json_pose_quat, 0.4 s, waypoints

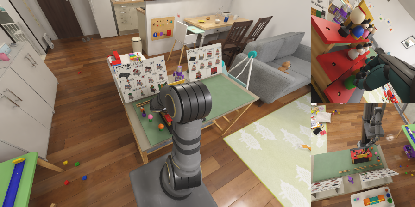R 390 -176 129, 1 -21 -98, 20 -96 21, 9, tips 14 24 105, 13 54 105, 6 38 54. Base. Camera 11 125 728, 60 -28 -74, -42 -91 0
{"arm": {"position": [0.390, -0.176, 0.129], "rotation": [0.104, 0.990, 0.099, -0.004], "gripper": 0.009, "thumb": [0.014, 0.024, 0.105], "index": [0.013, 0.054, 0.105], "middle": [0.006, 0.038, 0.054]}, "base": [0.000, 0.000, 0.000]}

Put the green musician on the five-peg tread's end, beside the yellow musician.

{"arm": {"position": [0.390, -0.176, 0.120], "gripper": 0.000, "thumb": [0.015, 0.032, 0.103], "index": [0.014, 0.047, 0.103]}}
